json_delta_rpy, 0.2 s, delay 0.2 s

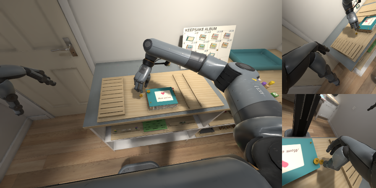R 534 -80 100, -1 0 -100, -67 74 1, 32, tips 17 22 124, 26 71 124, 6 71 125, -13 40 67. L 373 294 307, 0 1 -100, -94 34 0, 96, tips 17 13 122, 29 -106 123, 6 -107 125, -18 -107 121. Base. Head -8 52. Camera 125 -10 573, 61 -9 -79, -14 -99 0

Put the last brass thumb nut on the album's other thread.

{"right": {"position": {"x": 0.4, "y": 3.0, "z": -12.3}, "rotation": {"roll": 0.3, "pitch": 0.1, "yaw": 9.3}}}
